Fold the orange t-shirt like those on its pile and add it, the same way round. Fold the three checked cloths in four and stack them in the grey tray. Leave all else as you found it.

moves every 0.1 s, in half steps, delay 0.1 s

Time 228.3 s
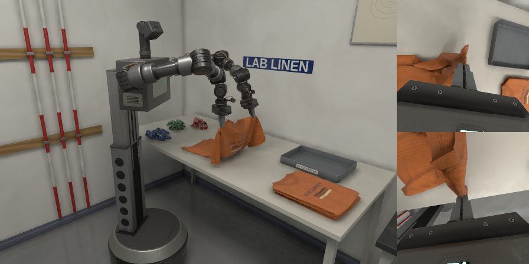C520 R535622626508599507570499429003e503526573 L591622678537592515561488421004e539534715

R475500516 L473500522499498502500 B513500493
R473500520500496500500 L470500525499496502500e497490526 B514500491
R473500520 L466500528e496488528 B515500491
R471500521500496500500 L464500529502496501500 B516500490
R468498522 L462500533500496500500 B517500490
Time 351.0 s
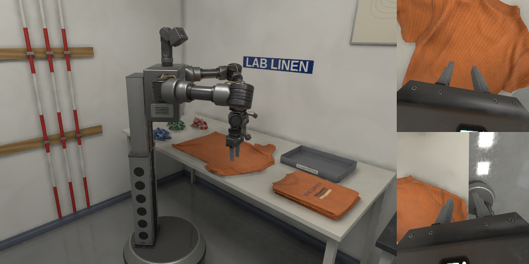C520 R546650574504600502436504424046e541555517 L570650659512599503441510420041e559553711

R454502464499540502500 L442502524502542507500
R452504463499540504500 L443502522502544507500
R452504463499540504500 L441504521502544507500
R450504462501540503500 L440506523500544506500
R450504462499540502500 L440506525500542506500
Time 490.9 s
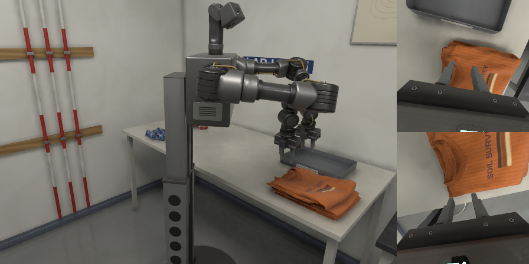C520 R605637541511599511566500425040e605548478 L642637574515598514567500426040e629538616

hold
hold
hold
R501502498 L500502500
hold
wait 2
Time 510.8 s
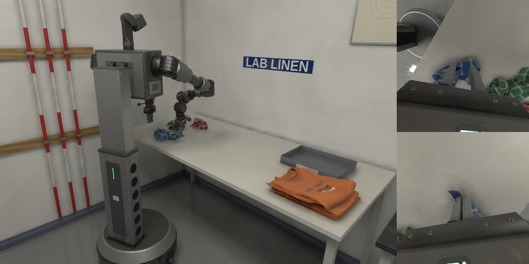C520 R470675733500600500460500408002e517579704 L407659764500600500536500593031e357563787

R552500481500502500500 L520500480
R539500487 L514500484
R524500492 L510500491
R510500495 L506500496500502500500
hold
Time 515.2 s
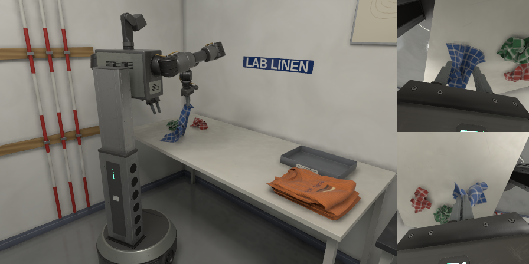C520 R483613729506599509455511412002e528519703 L422638759535591477552502585050e343555791

R515412493e504416455 L513472500489508477500
R519412490505502498500e500408449 L513472500489508477500
R518412492505500498500e499414444 L510472502488508474500
R517412489507500498500e506432438 L510474502487508476500
R518412492507500498500e508442437 L510476502487506476500
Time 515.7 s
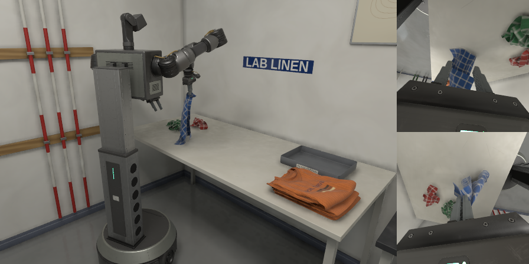C520 R487590726508599515454517413002e530497689 L424631759551579465558499581050e330557790

R521414489507502498500e507446434 L513476500489506477500
R523416489505502498500e503448433 L513478500489508477500
R519424488505502498500e496448435 L511482500490508479500
R516434491e492448440 L508484501490506481500
R511452493503500499500e492462457 L506488502494504487500
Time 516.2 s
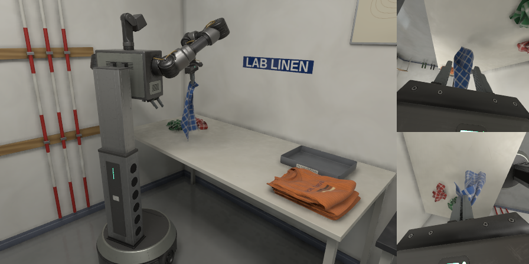C520 R491573724510598519454521414002e530487676 L427626759560567456562495578050e326560788

R508468496503500499500e496478471 L504494501495502490500
hold
hold
L500498500
hold
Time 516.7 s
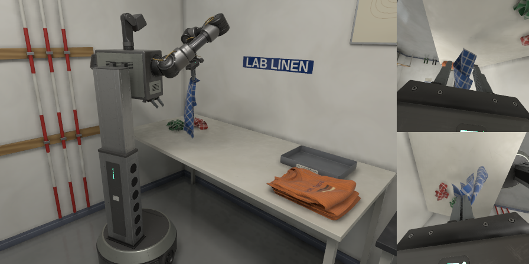C520 R493568723510597520454523414002e529481670 L428625759563562453563494577050e324562788

R498498499
hold
hold
hold
hold
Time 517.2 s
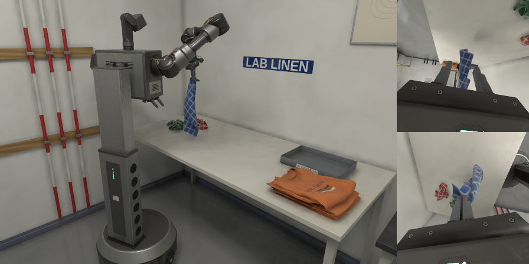C520 R492567723510597520454523414002e529481670 L428625759563562453563494577050e324562788

hold
hold
hold
hold
hold
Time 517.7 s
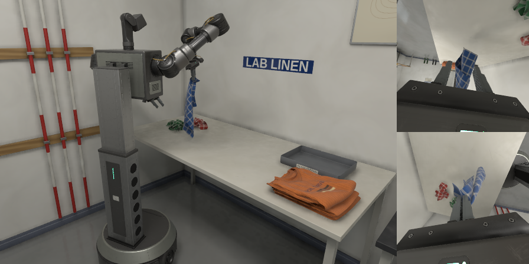C520 R492567723510597520454523414002e529481670 L428625759563562453563494577050e324562788

hold
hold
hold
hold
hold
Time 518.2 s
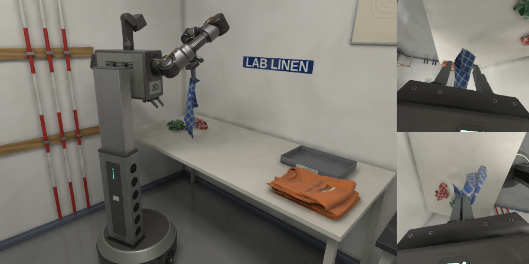C520 R492567723510597520454523414002e529481670 L428625759563562453563494577050e324562788

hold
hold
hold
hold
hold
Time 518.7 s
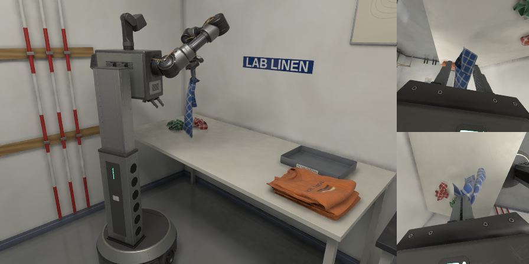C520 R492567723510597520454523414002e529481670 L428625759563562453563494577050e324562788

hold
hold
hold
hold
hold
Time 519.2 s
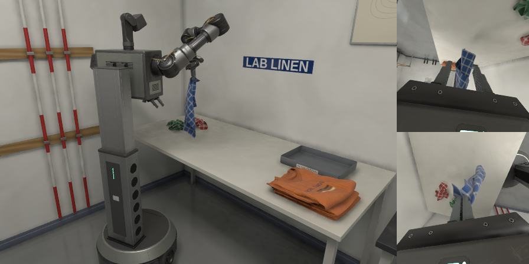C520 R492567723510597520454523414002e529481670 L428625759563562453563494577050e324562788

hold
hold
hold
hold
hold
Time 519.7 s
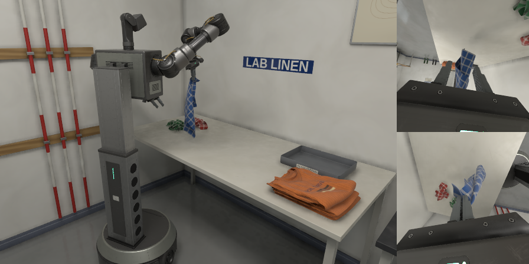C520 R492567723510597520454523414002e529481670 L428625759563562453563494577050e324562788

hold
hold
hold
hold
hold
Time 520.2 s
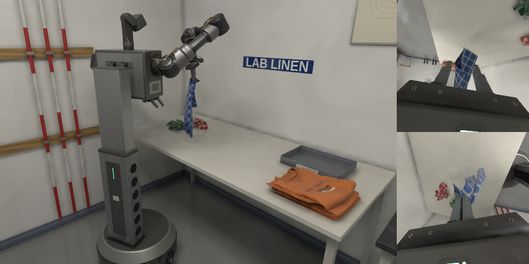C520 R492567723510597520454523414002e529481670 L428625759563562453563494577050e324562788

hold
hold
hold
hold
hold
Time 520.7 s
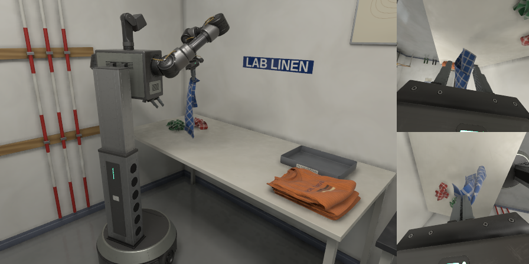C520 R492567723510597520454523414002e529481670 L428625759563562453563494577050e324562788

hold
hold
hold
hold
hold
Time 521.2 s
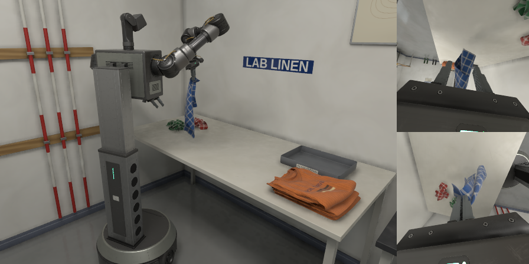C520 R492567723510597520454523414002e529481670 L428625759563562453563494577050e324562788

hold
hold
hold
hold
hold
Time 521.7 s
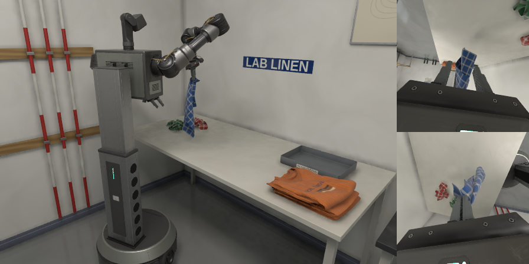C520 R492567723510597520454523414002e529481670 L428625759563562453563494577050e324562788

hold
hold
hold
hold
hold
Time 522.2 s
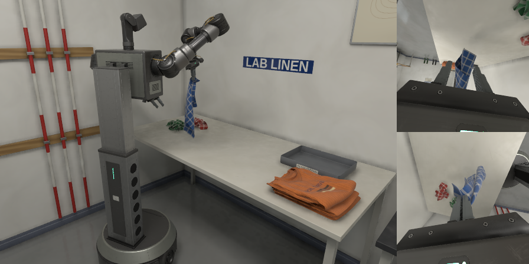C520 R492567723510597520454523414002e529481670 L428625759563562453563494577050e324562788

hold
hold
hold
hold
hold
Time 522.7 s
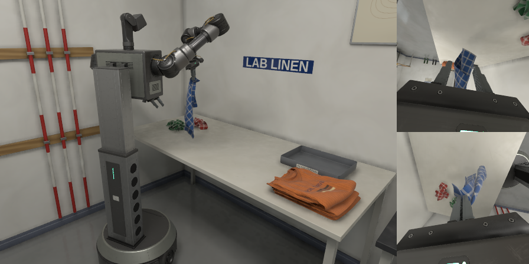C520 R492567723510597520454523414002e529481670 L428625759563562453563494577050e324562788

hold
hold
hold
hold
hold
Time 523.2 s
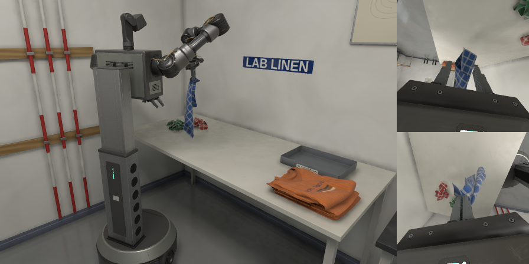C520 R492567723510597520454523414002e529481670 L428625759563562453563494577050e324562788

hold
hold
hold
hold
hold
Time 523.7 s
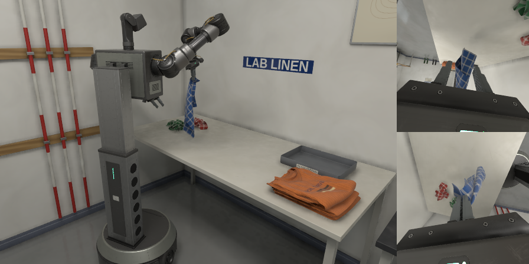C520 R492567723510597520454523414002e529481670 L428625759563562453563494577050e324562788

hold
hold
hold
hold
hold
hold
